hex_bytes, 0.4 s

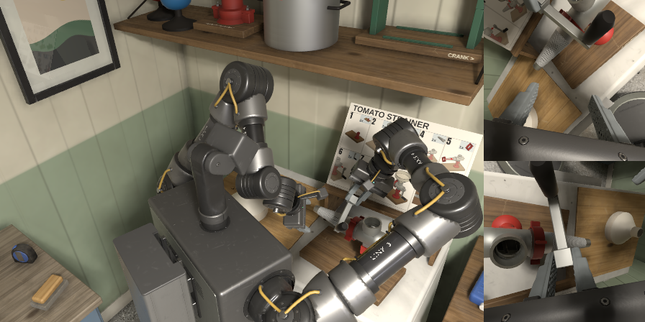R 277 780 918, -38 90 21, -84 -43 33, 22. L 131 787 861, 38 79 48, -12 55 -83, 70. Base. Camera 1076, -4 56 83, 100 6 0

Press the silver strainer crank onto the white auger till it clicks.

8E059971C6D77034D9FFA89E8738216E775750C5D0800800800
